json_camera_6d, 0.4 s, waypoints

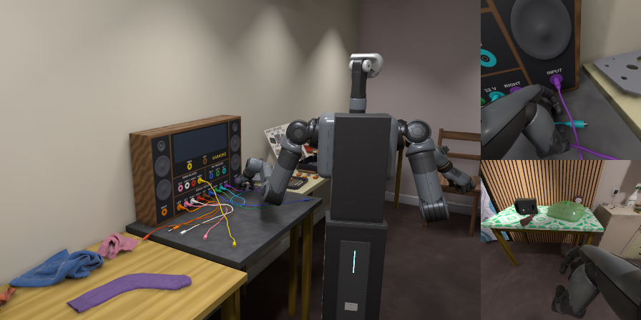R 994 134 1730, 34 71 62, 65 31 -70, 10, tips 17 28 107, 26 65 109, 6 44 75, -13 40 67. L 40 165 2143, 30 78 56, 88 -1 -47, 10, tips 17 -28 107, 26 -64 109, 6 -43 75, -13 -40 67. Base. Camera 702, -1 -97 -25
{"right": {"position": [0.994, 0.134, 1.730], "rotation": [0.683, -0.639, 0.355, 0.648, 0.305, -0.698], "gripper": 0.010, "thumb": [0.017, 0.028, 0.107], "index": [0.026, 0.065, 0.109], "middle": [0.006, 0.044, 0.075], "ring": [-0.013, 0.040, 0.067]}, "left": {"position": [0.040, 0.165, 2.143], "rotation": [0.361, -0.631, 0.686, 0.883, -0.005, -0.469], "gripper": 0.010, "thumb": [0.017, -0.028, 0.107], "index": [0.026, -0.064, 0.109], "middle": [0.006, -0.043, 0.075], "ring": [-0.013, -0.040, 0.067]}, "base": [0.000, 0.000, 0.000]}

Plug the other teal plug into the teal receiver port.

{"right": {"position": [0.995, 0.133, 1.731], "rotation": [0.685, -0.637, 0.353, 0.646, 0.308, -0.698], "gripper": 0.011, "thumb": [0.018, 0.027, 0.108], "index": [0.026, 0.065, 0.109], "middle": [0.006, 0.044, 0.075], "ring": [-0.013, 0.040, 0.068]}, "left": {"position": [0.055, 0.176, 2.159], "rotation": [0.350, -0.637, 0.687, 0.889, -0.005, -0.458], "gripper": 0.010, "thumb": [0.017, -0.027, 0.108], "index": [0.026, -0.064, 0.109], "middle": [0.006, -0.044, 0.074], "ring": [-0.013, -0.041, 0.066]}, "base": [0.000, 0.000, 0.001]}
